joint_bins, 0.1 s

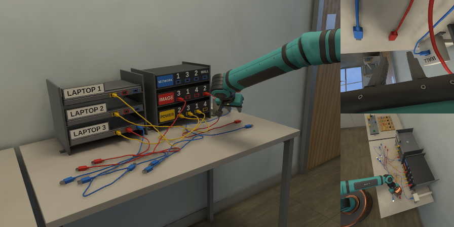R joints -15 3 111 -57 58 97, 743 24 79, 46 -61 -64, 80 61 0, 39. Camera -329 789 471, 88 -37 -30, -40 -92 -5

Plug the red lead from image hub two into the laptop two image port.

130 130 129 126 125 131 90
